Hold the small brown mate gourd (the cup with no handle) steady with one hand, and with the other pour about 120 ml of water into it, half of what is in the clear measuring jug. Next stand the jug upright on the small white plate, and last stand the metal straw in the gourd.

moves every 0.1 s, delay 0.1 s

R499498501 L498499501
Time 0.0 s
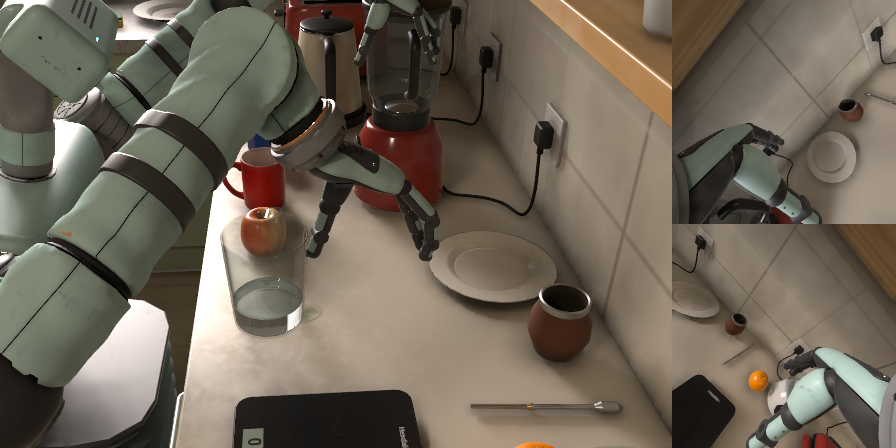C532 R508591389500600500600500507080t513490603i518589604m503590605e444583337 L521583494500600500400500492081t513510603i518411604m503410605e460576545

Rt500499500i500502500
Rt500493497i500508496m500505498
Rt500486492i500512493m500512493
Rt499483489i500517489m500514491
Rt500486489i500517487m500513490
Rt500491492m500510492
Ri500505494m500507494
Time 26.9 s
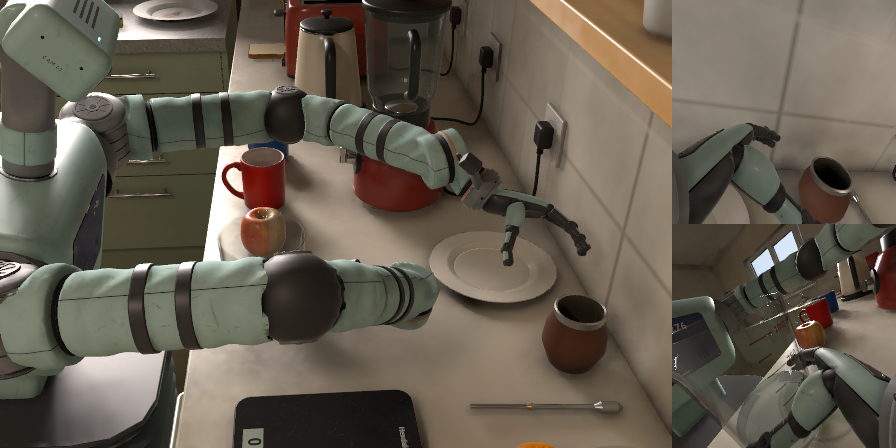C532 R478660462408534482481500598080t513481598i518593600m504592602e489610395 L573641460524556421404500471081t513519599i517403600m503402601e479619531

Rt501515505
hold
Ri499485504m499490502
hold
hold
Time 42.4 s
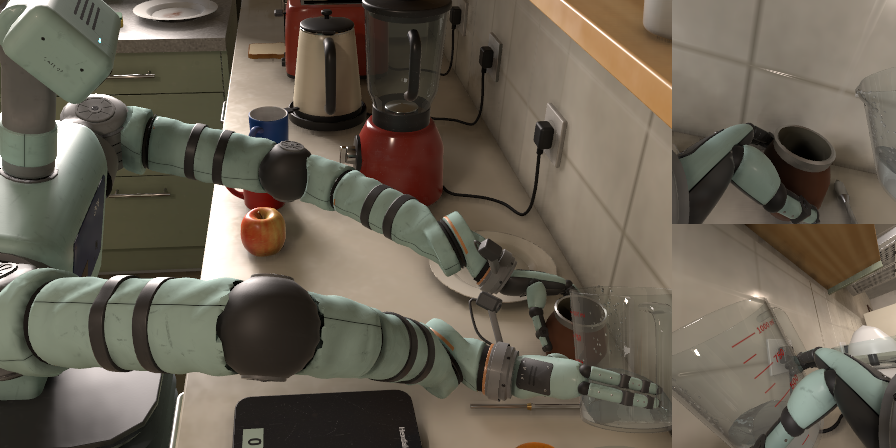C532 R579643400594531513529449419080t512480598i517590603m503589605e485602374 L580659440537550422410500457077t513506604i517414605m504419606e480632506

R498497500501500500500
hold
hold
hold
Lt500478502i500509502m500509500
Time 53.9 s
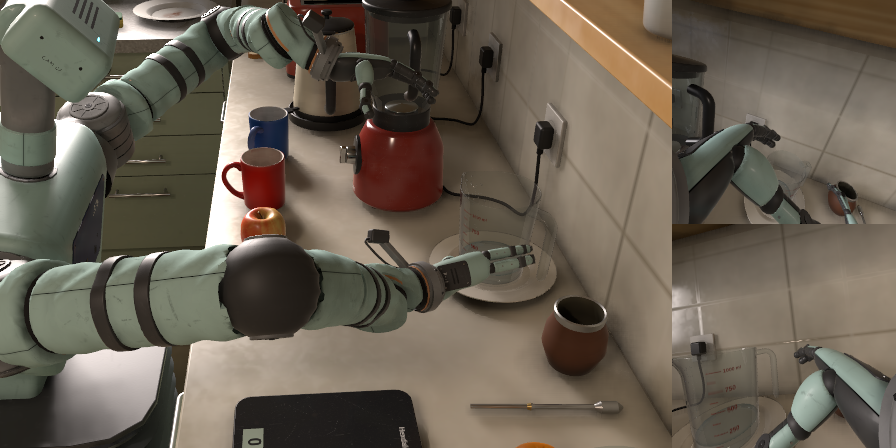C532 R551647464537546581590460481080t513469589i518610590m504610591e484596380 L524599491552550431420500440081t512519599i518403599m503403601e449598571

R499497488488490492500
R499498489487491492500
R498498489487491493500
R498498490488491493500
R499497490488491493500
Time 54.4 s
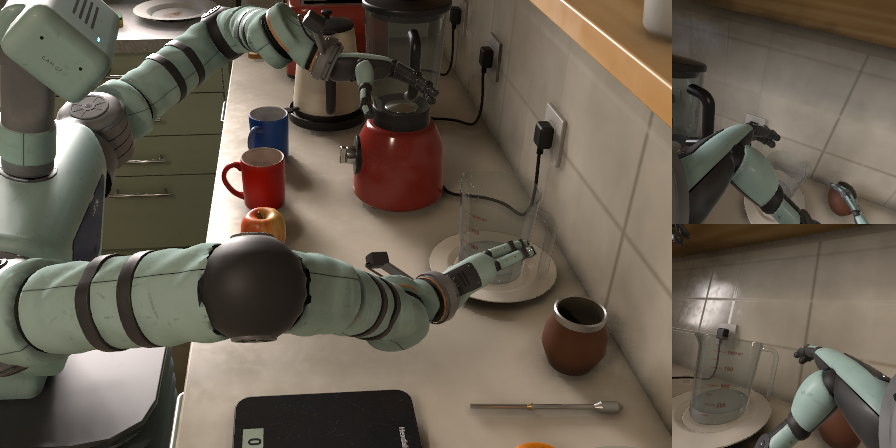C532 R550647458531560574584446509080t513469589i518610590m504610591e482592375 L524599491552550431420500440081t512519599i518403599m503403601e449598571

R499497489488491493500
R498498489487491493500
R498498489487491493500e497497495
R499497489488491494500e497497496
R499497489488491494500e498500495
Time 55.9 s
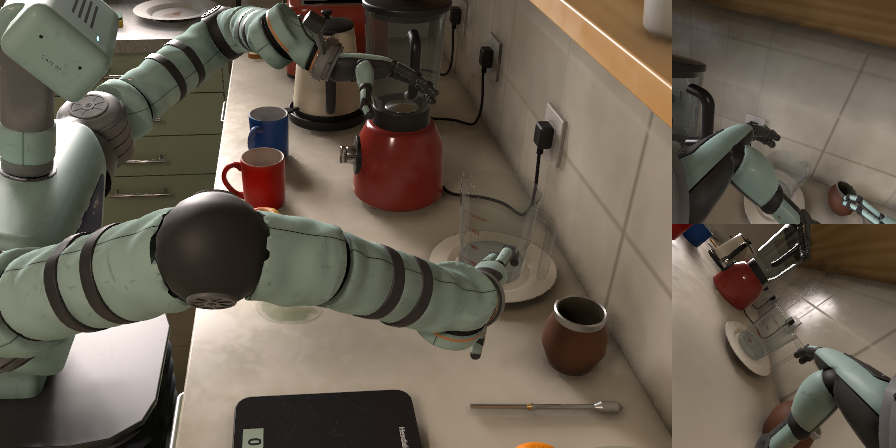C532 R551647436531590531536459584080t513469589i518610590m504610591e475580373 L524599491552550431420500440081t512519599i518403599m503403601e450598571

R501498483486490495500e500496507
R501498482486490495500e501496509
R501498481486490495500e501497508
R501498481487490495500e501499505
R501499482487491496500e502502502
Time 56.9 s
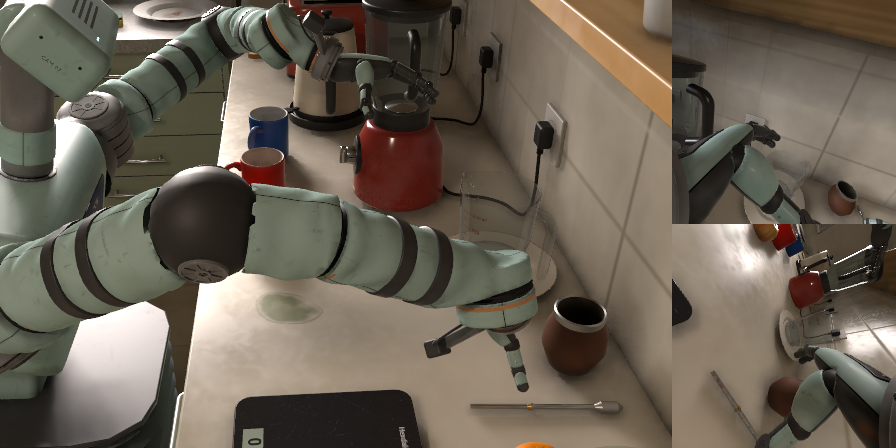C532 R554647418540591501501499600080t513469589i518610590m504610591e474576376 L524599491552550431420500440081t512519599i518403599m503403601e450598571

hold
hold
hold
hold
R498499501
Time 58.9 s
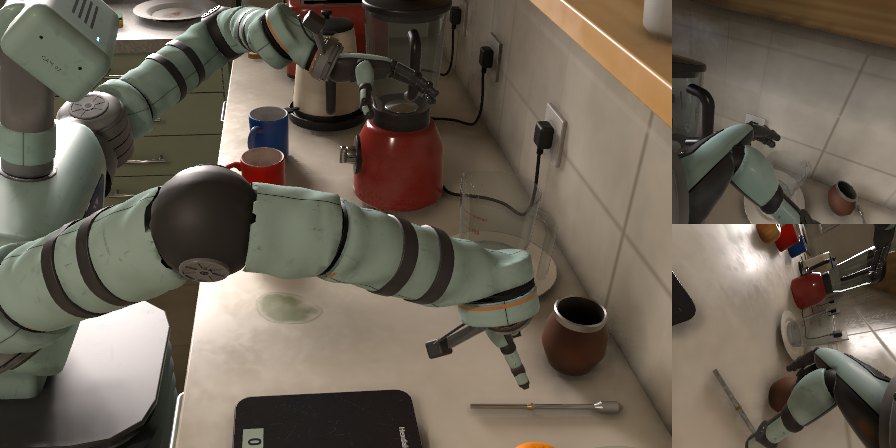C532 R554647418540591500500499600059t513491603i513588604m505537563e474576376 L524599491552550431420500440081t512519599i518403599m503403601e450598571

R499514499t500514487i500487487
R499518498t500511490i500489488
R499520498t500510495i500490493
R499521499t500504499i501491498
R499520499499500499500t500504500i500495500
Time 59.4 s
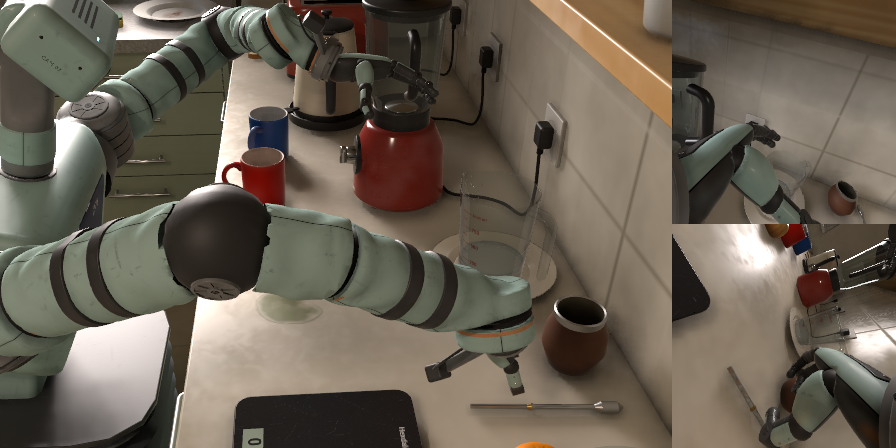C532 R554656417540592500500499600027t513513591i513567592m505537563e476581375 L524599491552550431420500440081t512519599i518403599m503403601e450598571

R498515499t500503500i500496500
R498509500
R499504499i500499500
R499501499t500500499i501496499m500500499
Rt500499500i500500499
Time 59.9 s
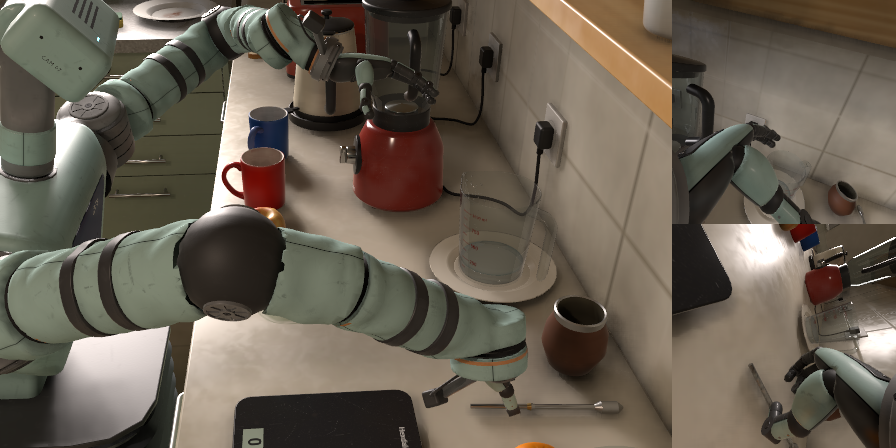C532 R554664417541591500500500600019t513518591i514561592m505537563e479585375 L524599491552550431420500440081t512519599i518403599m503403601e450598571

Rt501500500i500501500
hold
R499499500t501505500i501496501m500500501
R499502501t500503499i501497499m501500500
R498505501501500500500t500502500i500498500
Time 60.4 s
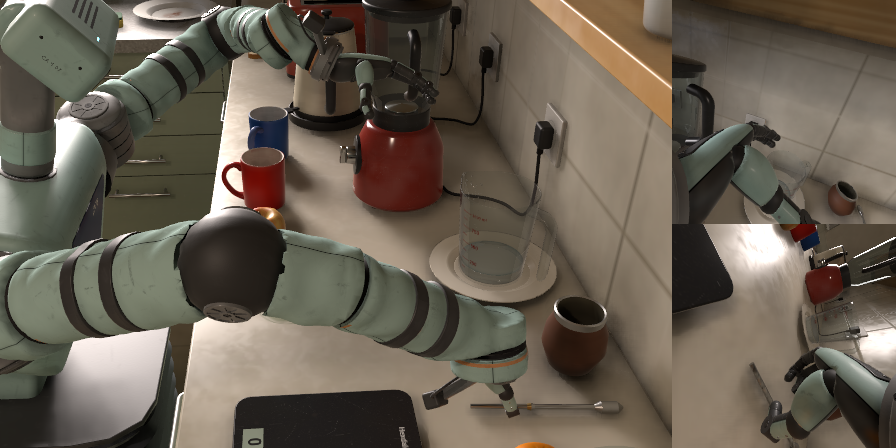C532 R554664417541591500500500600018t514518591i514560592m505537562e479585375 L524599491552550431420500440081t512519599i518403599m503403601e450598571

R498509500t500501499i500498499
R499511499t500506499i501493498m500500498
R499509500t500501500i500500501m499500500
R498506500t500504499i500496499m499500499
R498503500t500498501i499503501m500500501
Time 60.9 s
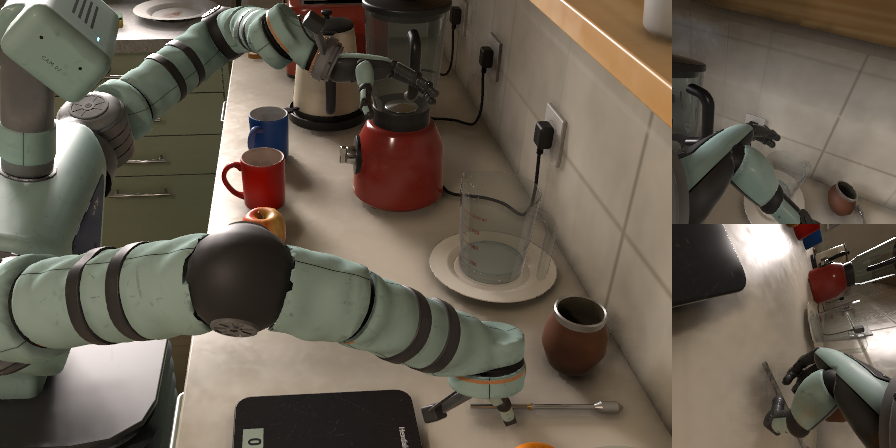C532 R554670417541591500500500600009t514524590i515554590m505537561e480589374 L524599491552550431420500440081t512519599i518403599m503403601e450598571

Rm500500501
R499499500t500498501
R499499500
hold
hold
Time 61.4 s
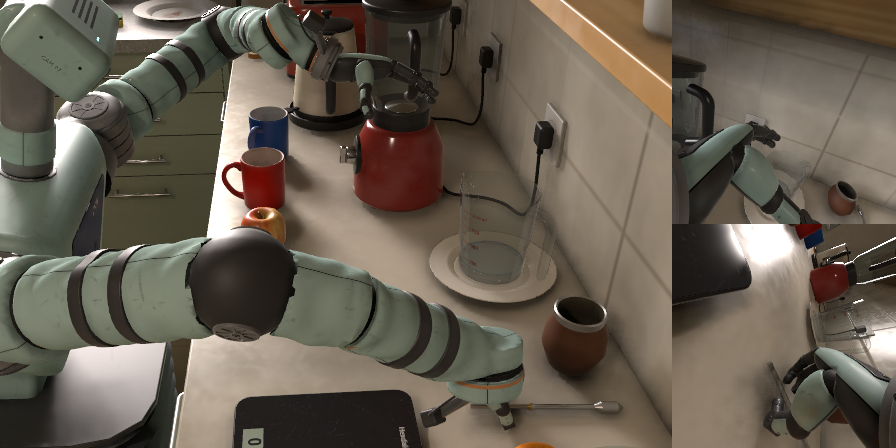C532 R554671417541591500500500600012t514522590i514557591m505537562e480590374 L524599491552550431420500440081t512519599i518403599m503403601e450598571

Rt500505500i500496500
hold
Ri500495500
Ri500495500
Rt501500500
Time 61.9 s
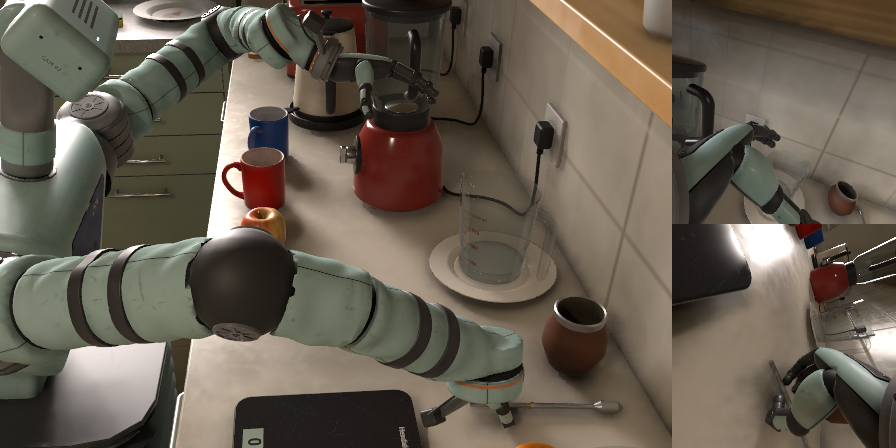C532 R554671417541591500500500600006t514526590i515554591m505537562e480590374 L524599491552550431420500440081t512519599i518403599m503403601e450598571

Rt500498499i500499499
Rt500501498i500498498m500500497
hold
Rt500503499
Rt500501500i500499500m500500497
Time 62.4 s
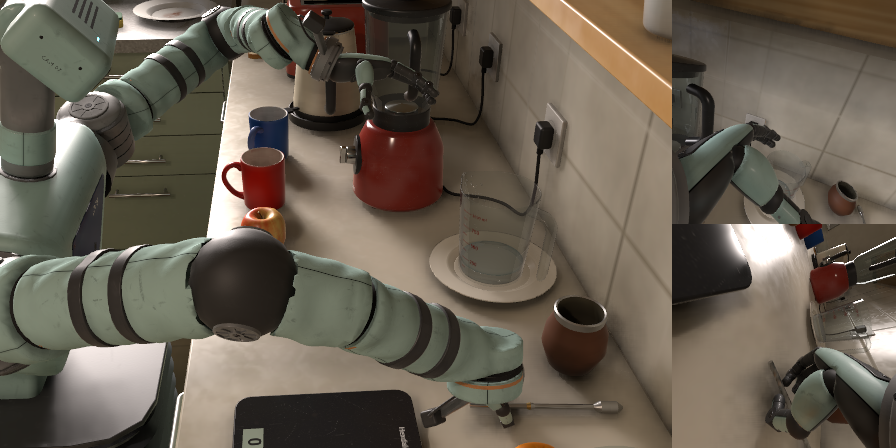C532 R554671417541591500500500600006t514526589i515552590m505537560e480590374 L524599491552550431420500440081t512519599i518403599m503403601e450598571

hold
hold
R498497500500500501500
R496495501500501502500i500498500
R494493503500501504500
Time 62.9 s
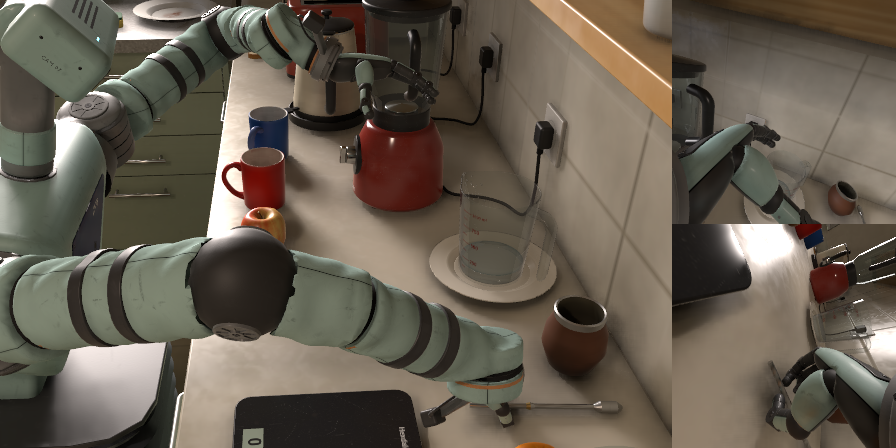C532 R554671417540592500500500600006t514526590i515552591m505537557e480590374 L524599491552550431420500440081t512519599i518403599m503403601e450598571

R493491504500502506500t500502500
R491489504500503507500
R490487506500504509500
R489485508500506511500i500498499
R489482511501508512500
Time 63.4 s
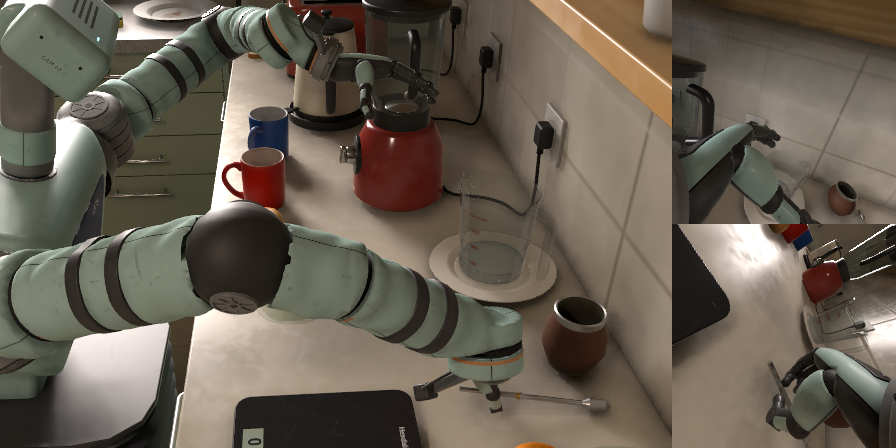C532 R550666420529596499505500600005t514526590i515551591m505537557e479585378 L524599491552550431420500440081t512519599i518403599m503403601e450598571

R489481513502509513500
R490481513502511513500
R491482514503512513500
R492482514504512513500t501503499i501497499
R494483513504512512500m500500499
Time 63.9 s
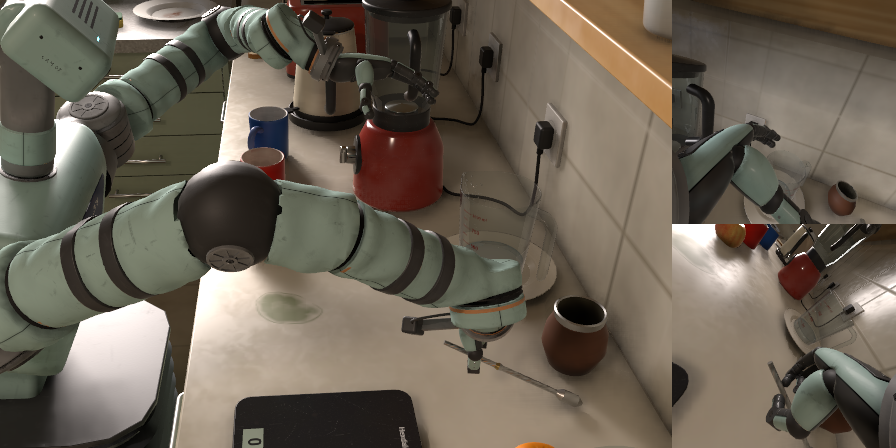C532 R544657427504600499524500597005t514526590i515551591m505537557e477579384 L524599491552550431420500440081t512519599i518403599m503403601e450598571

R496484512504513511500t501504499
R497485511505513511500i500497499m500500498
R497485510506513511500
R498486509506514510500i500496499
R499486508506514509500t500502499i500498500
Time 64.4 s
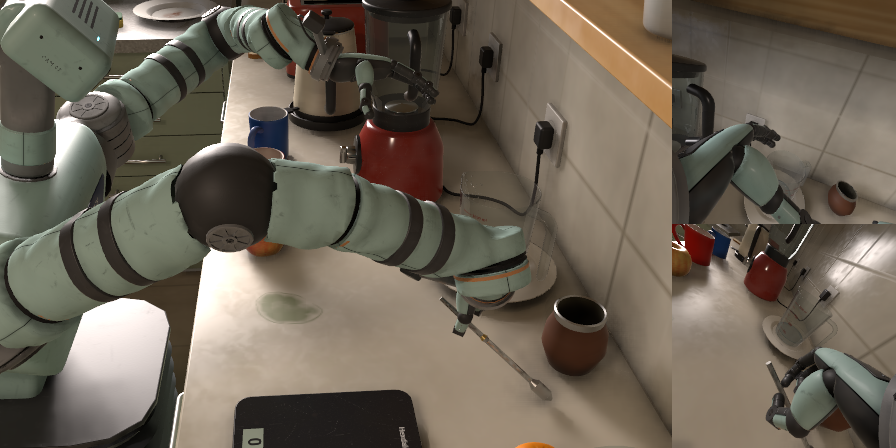C532 R541649434483598510548500588004t515527591i515550591m505537555e477576387 L524599491552550431420500440081t512519599i518403599m503403601e450598571

R500487506507514509500m500500501
R501488504507514508500
R501489503507515507500
R501489503508515507500m500500501
R502489502509514507500
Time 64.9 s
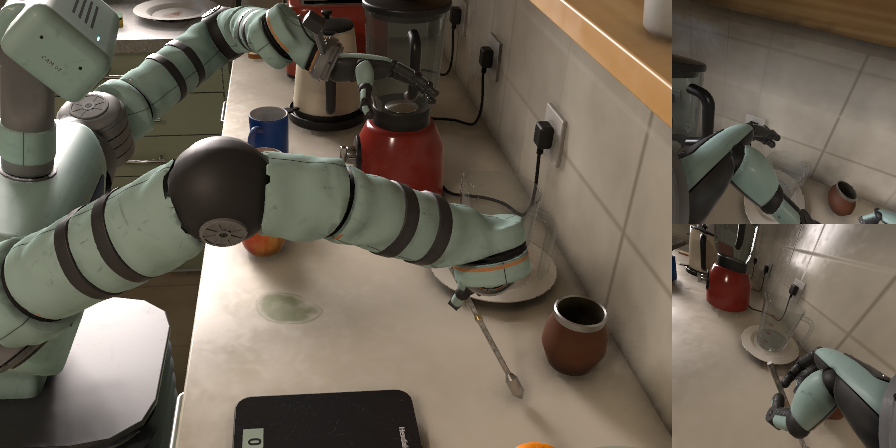C532 R542642438472592528571500571004t515526591i515550592m505537556e475574386 L524599491552550431420500440081t512519599i518403599m503403601e450598571

R504489501510513506500
R506488499511512505500
R508487497512512503500
R509486496513512502500
R508486495514511502500e502512480
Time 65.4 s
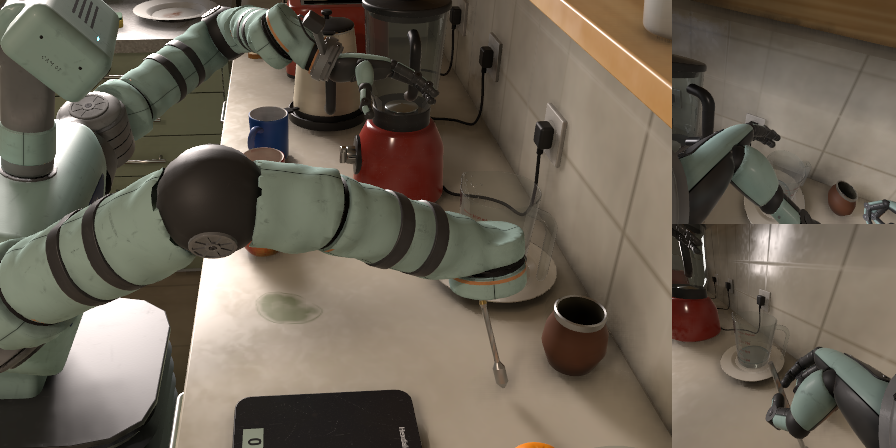C532 R545636439473580553586496550004t515526591i515550592m505537556e474575381 L524599491552550431420500440081t512519599i518403599m503403601e450598571

R507484495514511502500e501513477
R506483495513511503500e499510480
R505482495513511503500e498506485
R504482496512511502500
R504482496512511502500
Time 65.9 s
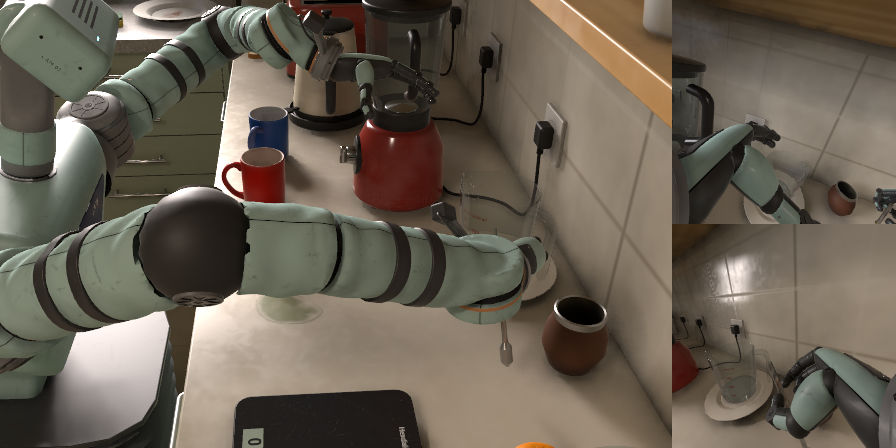C532 R550627437483562576595491529004t515526591i515550592m505537556e472578369 L524599491552550431420500440081t512519599i518403599m503403601e450598571

R505482496512511502500
R507481496512512502500
R509480495512512502500
R512480495511513502500
R515481495511514502500
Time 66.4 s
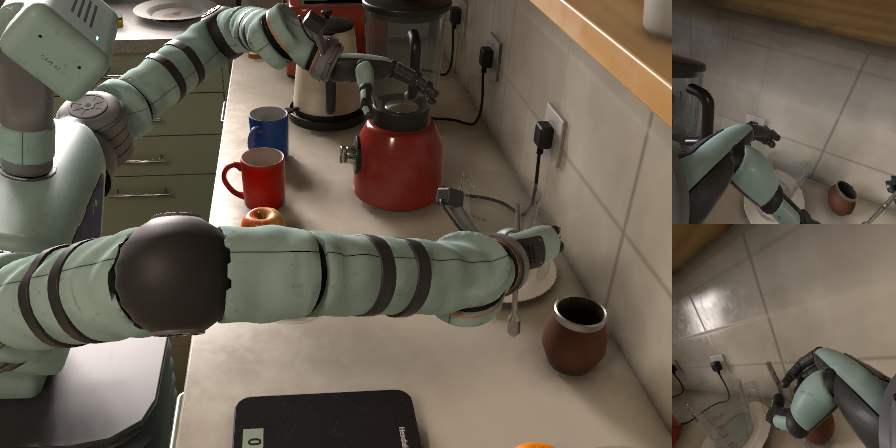C532 R555617436500543590600491505004t515526591i515550592m505537556e470580362 L524599491552550431420500440081t512519599i518403599m503403601e450598571

R520482495512514502500
R525483494511513502500
R528485495510513501500t500503499i501497499
R529488496509513501500t500504499i501496498
R524492495507510501500
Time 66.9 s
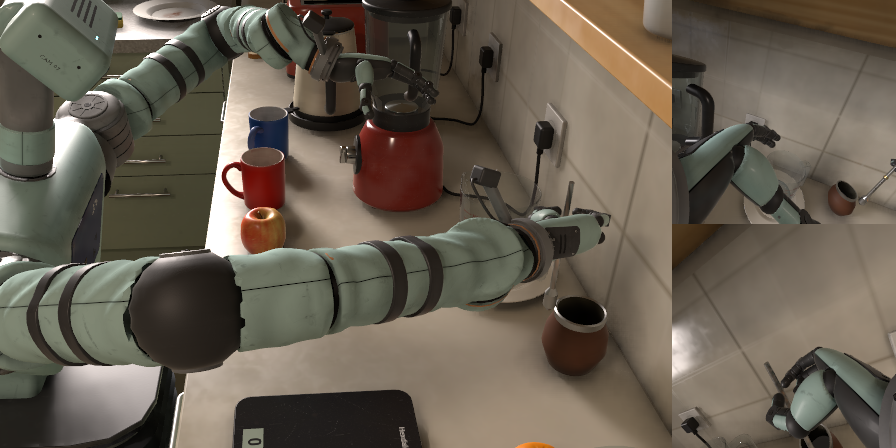C532 R569607433522524594597497478004t515527591i515550592m505537556e473588360 L524599491552550431420500440081t512519599i518403599m503403601e450598571

R516494497505506500500t500504498m500501499
R507496499m500501498
hold
Rt501503499i500498499m500499500
Rm500499501
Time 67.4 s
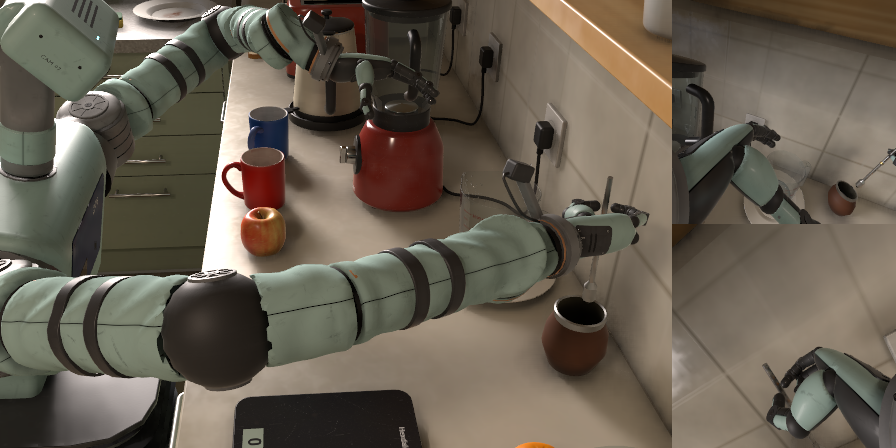C532 R577605432531517593595500468004t514527590i515550591m505538555e477593363 L524599491552550431420500440081t512519599i518403599m503403601e450598571

Rm500499502
R497502501502500499500
R496505500504500499500
R496509498505500498500
R495514498505500498500
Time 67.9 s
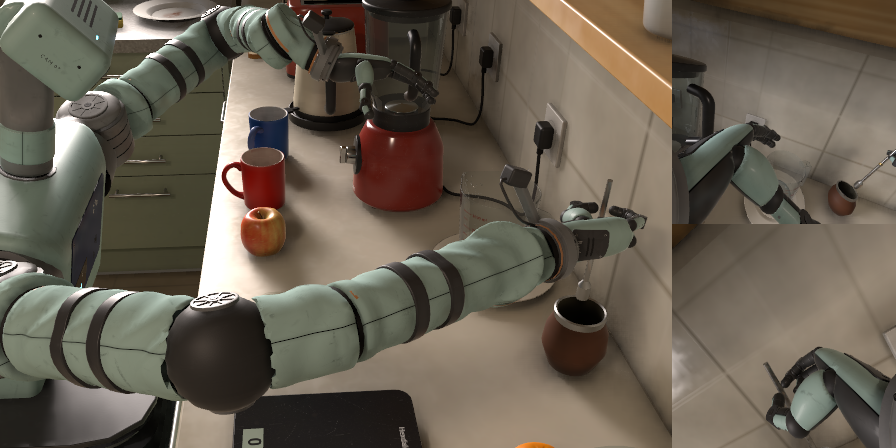C532 R577606432531515594595501468004t515527591i515550591m505536557e477599360 L524599491552550431420500440081t512519599i518403599m503403601e450598571

R496519498504500498500
R497521500
R498522501
R499523502501500500500
R499523503
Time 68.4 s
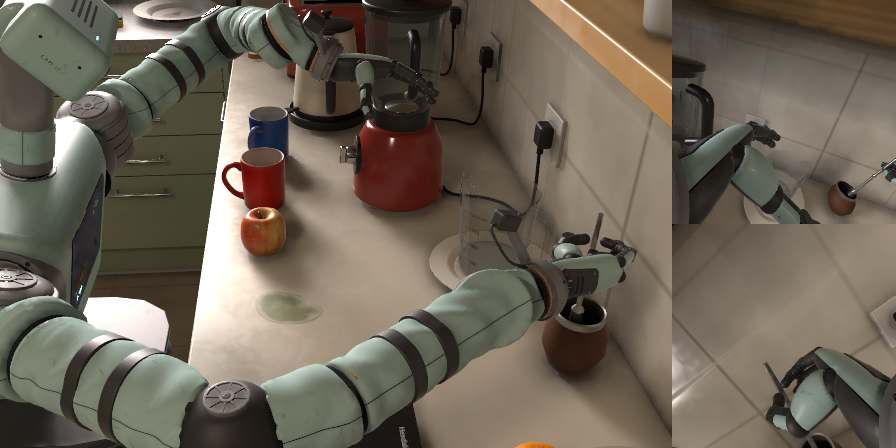C532 R576617431532509594595500468004t515527591i515550591m505536557e479617357 L524599491552550431420500440081t512519599i518403599m503403601e450598571

R499523503
R499522502
R499519502
R499515501
R498512500
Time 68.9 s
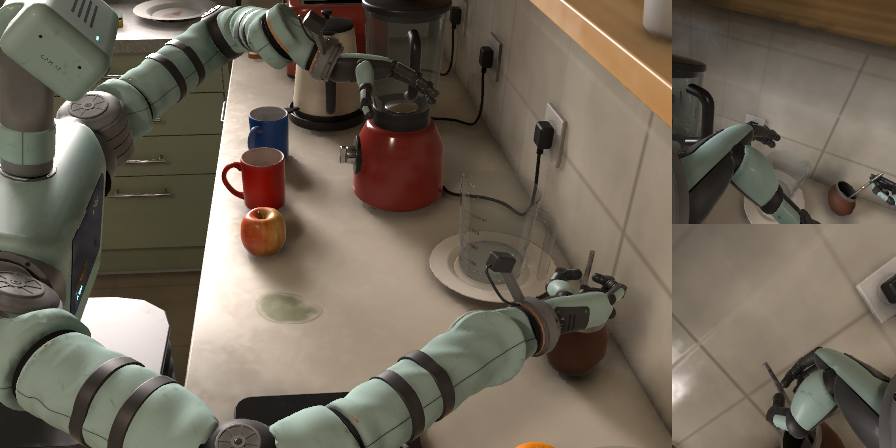C532 R577630432532509594595500468004t515527591i515550591m505536557e479630358 L524599491552550431420500440081t512519599i518403599m503403601e450598571

R498508500
R498503500e501509503
Re500507502
hold
Rt499503499
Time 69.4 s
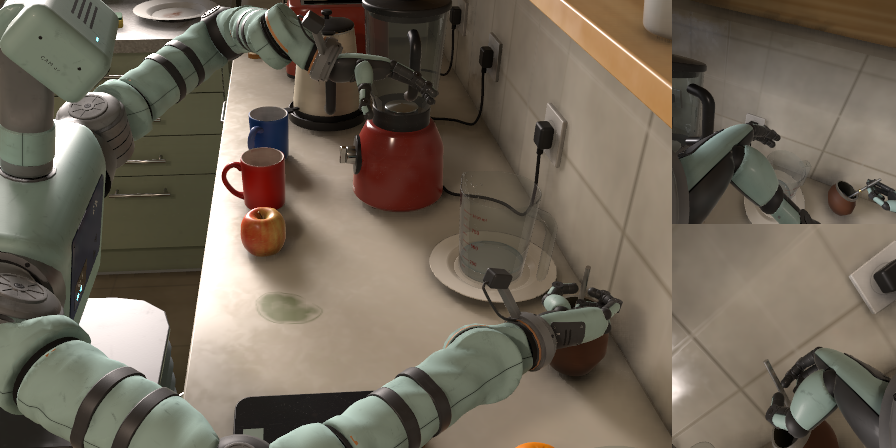C532 R576634432532509594595500468003t516527591i515550591m505536557e478635358 L524599491552550431420500440081t512519599i518403599m503403601e450598571

Rt499502499
hold
Rt500501500i500499500
Rt500499500i500501500
Ri500502500
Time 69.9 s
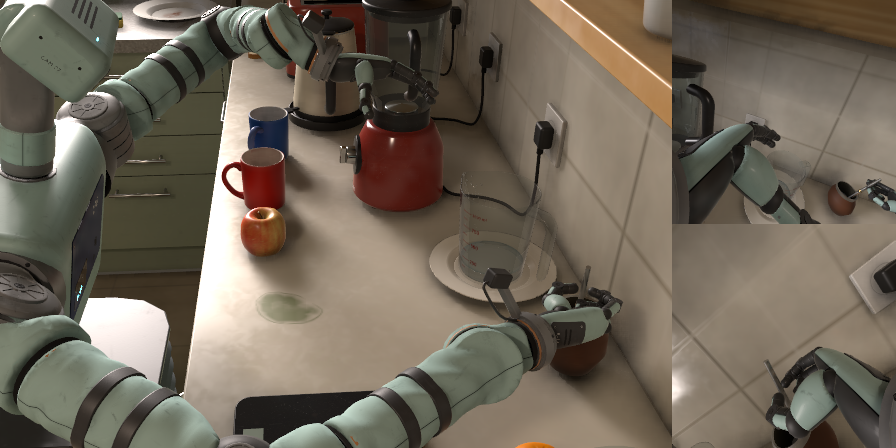C532 R576634432532508594595500468004t515527591i515550591m505536557e478635358 L524599491552550431420500440081t512519599i518403599m503403601e450598571

Rt500498500i500502500
Rt500497501i500503500
R498498500t500494501i499506500m500500501
Rt499492499i499510500m500500503
Rt499492499i499509500m500500504
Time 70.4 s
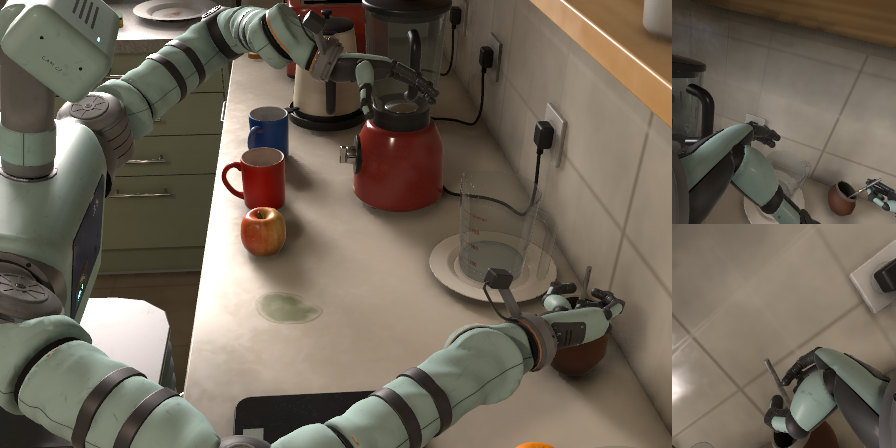C532 R576635432532508594595500468009t515523591i515554591m505536557e478635359 L524599491552550431420500440081t512519599i518403599m503403601e450598571

Ri499506500m500500504
Rt499497500
Rt499499500
Rm500500501
hold
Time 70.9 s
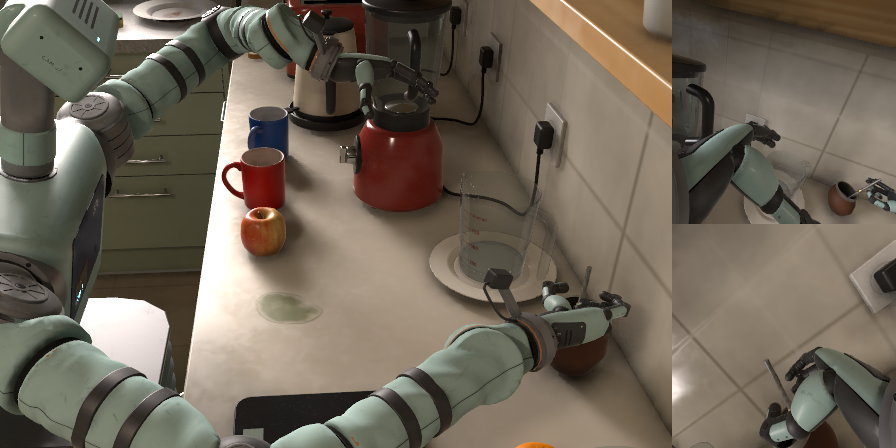C532 R576635432532508594595500468022t514515590i513563591m505536562e478635358 L524599491552550431420500440081t512519599i518403599m503403601e450598571

hold
hold
hold
R497498497
R495497492
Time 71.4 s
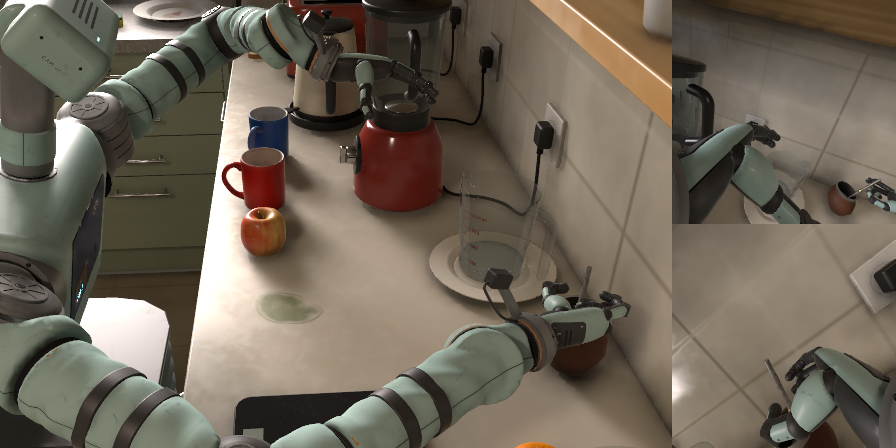C532 R576634432532508594595500468022t513515590i513563591m505536562e478635358 L524599491552550431420500440081t512519599i518403599m503403601e450598571

R493495485
R490493479
R485491475
R481487473
R474481473
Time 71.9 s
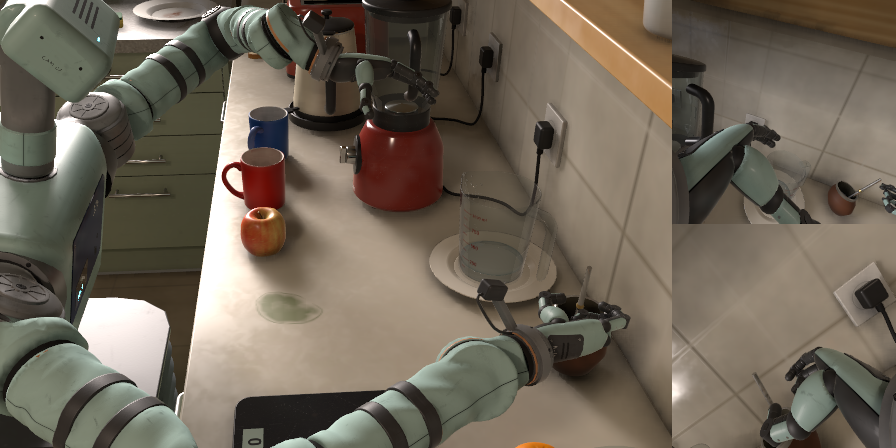C532 R572632423532509594595500468022t513515590i513563591m505536562e473631350 L524599491552550431420500440081t512519599i518403599m503403601e450598571

R469478474
R468477475
R470478477
R477483484
R485490491
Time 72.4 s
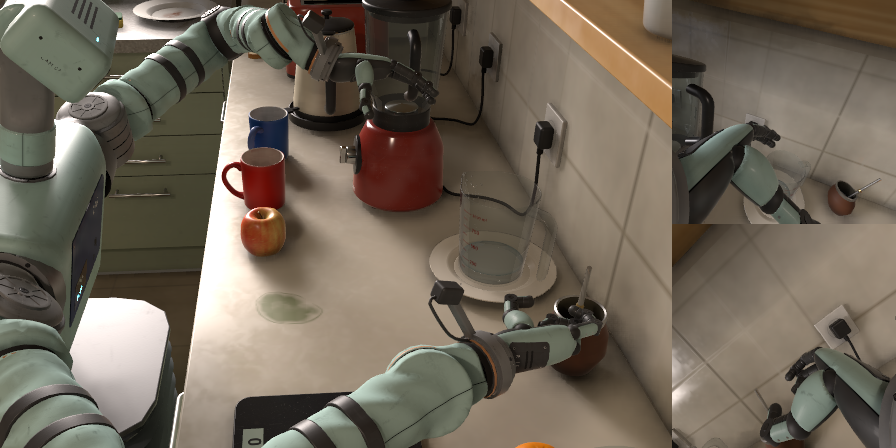C532 R558621408532508594595500467022t513515590i513563591m505536562e459622335 L524599491552550431420500440081t512519599i518403599m503403601e450598571

R492494496
hold
hold
hold
hold
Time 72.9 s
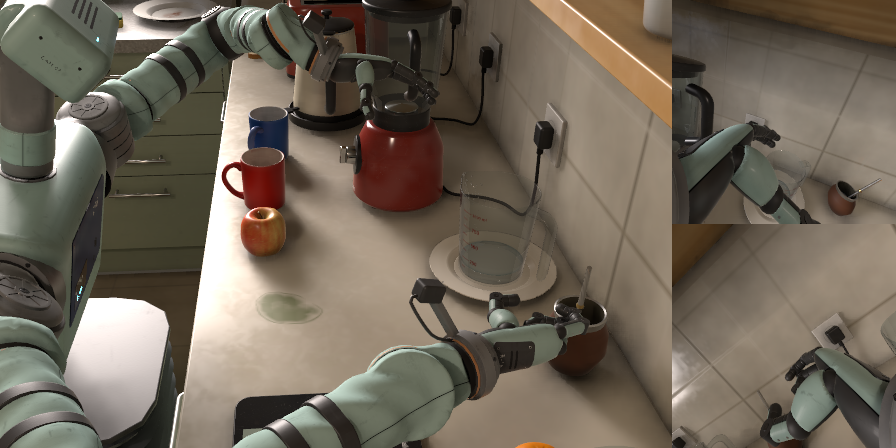C532 R554619405532508594595500468022t513515590i513563591m505536562e455619333 L524599491552550431420500440081t512519599i518403599m503403601e450598571

hold
hold
hold
hold
hold
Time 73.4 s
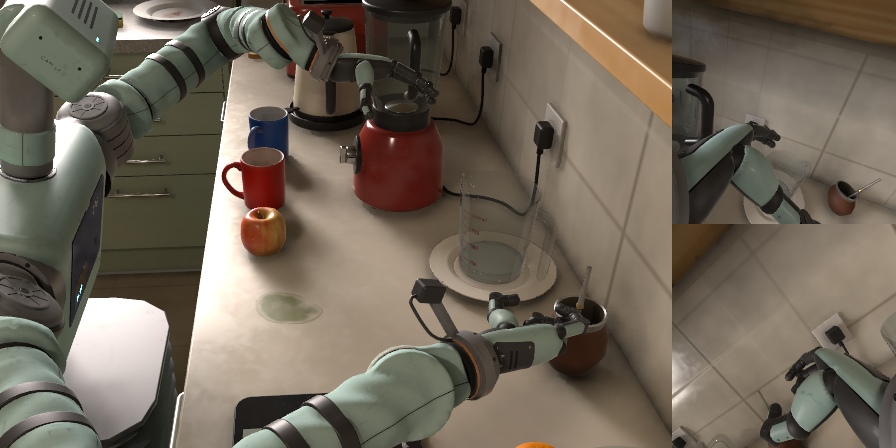C532 R554619405532508594595500468022t513515590i513563591m505536562e455619333 L524599491552550431420500440081t512519599i518403599m503403601e450598571

hold
hold
hold
hold
hold
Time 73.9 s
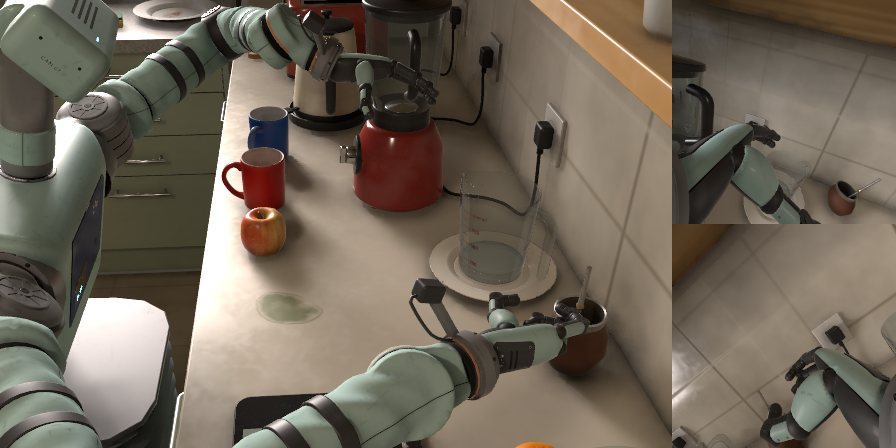C532 R554619405532508594595500468022t513515590i513563591m505536562e455619333 L524599491552550431420500440081t512519599i518403599m503403601e450598571

hold
hold
hold
hold
hold
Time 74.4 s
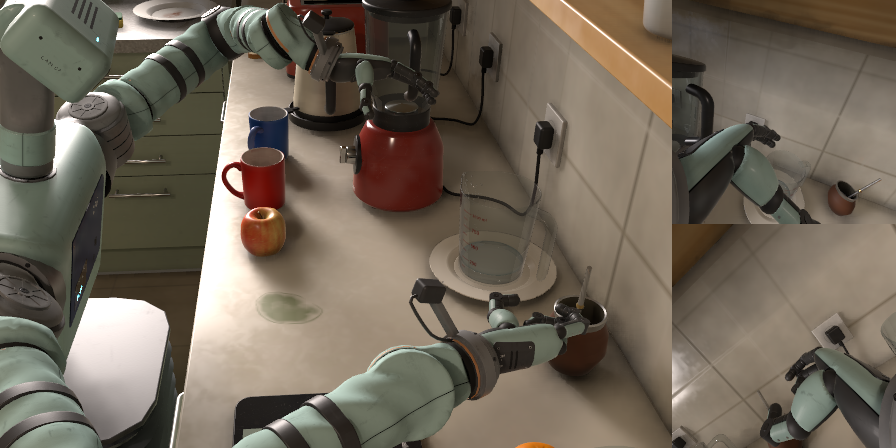C532 R554619405532508594595500468022t513515590i513563591m505536562e455619333 L524599491552550431420500440081t512519599i518403599m503403601e450598571

done
